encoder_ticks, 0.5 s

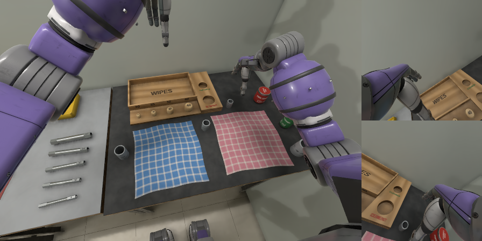R joints 42 37 -5 104 28 -85 21, 532 -332 152, 0 0 -100, 99 -16 0, 96, tips 15 -12 123, 21 106 124, 4 106 125, -13 107 122. L joints 95 1 -50 81 30 -105 51, 579 -53 348, 0 0 -100, -100 0 0, 96, tips 15 12 123, 21 -106 124, 4 -106 125, -13 -107 122. Torso joints 478. Base. Head -11 56. Camera 132 -14 556, 55 -11 -83, -20 -98 0
2523,2466,1987,3233,2371,1085,2282,96,15,-12,123,21,106,124,4,106,125,-13,107,122,3132,2056,1484,2967,2387,848,2627,96,15,12,123,21,-106,124,4,-106,125,-13,-107,122,478,0,0,2048,1917,2687

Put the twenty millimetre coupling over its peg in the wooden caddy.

2488,2451,1977,3200,2348,1148,2277,87,15,-3,124,21,96,125,4,96,125,-13,96,122,3132,2056,1485,2967,2387,848,2627,96,15,12,123,21,-106,124,4,-106,125,-13,-107,122,478,0,0,2048,1917,2687
